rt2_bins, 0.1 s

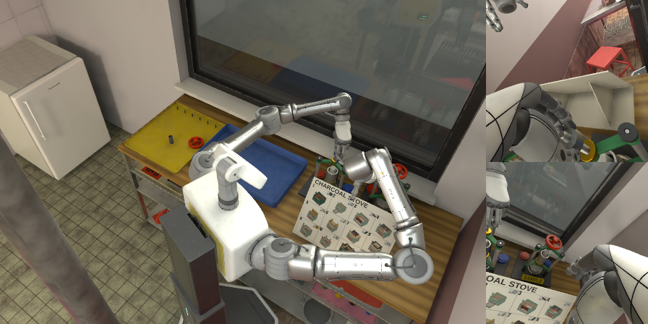R 533 -178 1255, 0 0 -100, 100 0 0, 104, tips 9 -10 133, 25 112 135, 6 113 135, -11 113 131. L 731 116 1083, 1 -2 -100, 50 86 -2, 23, tips 15 -31 134, 26 -71 135, 7 -70 135, -11 -45 61. Base. Camera -354 -675 2407, 39 55 -74, 82 -58 -1

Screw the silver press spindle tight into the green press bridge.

0 128 128 128 128 128 128 0 128 128 128 128 128 128 128 128 128 128 128 128 128 128 128 128 128 121 195 128 129 128 128 128 128 128 127 128 128 128 128 128 128 128
